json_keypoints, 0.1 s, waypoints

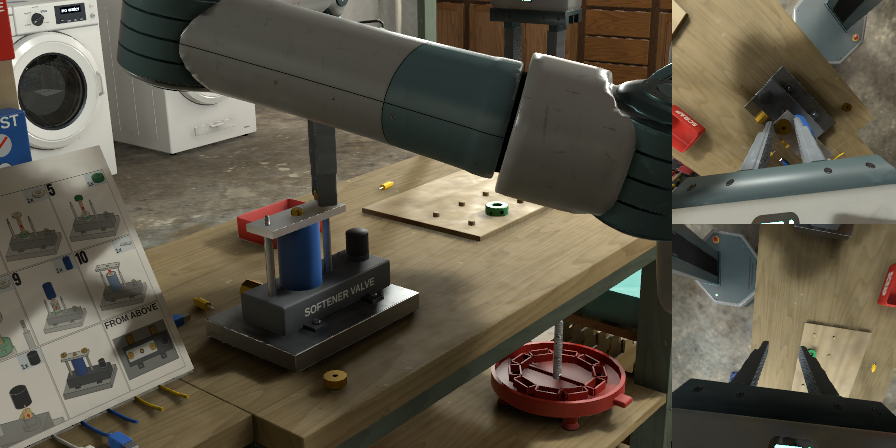R 508 -289 238, 0 0 -100, 100 -1 0, 56. L 581 102 179, 0 0 -100, -80 60 0, 38. Base. Camera -237 949 538, 65 -69 -32, -74 -68 -4
{"right": {"points": [507.9, -288.3, 358.4, 470.2, -288.3, 238.3, 546.3, -288.9, 238.5]}, "left": {"points": [581.3, 102.5, 299.2, 558.4, 119.6, 179.2, 604.5, 84.9, 179.3]}, "base": [0.0, 0.0, 0.000]}

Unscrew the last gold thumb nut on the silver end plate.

{"right": {"points": [507.9, -288.2, 358.4, 470.3, -288.6, 238.2, 546.4, -288.8, 238.5]}, "left": {"points": [581.9, 102.3, 298.7, 579.0, 130.8, 178.7, 584.4, 73.3, 178.8]}, "base": [0.5, 0.5, 0.000]}
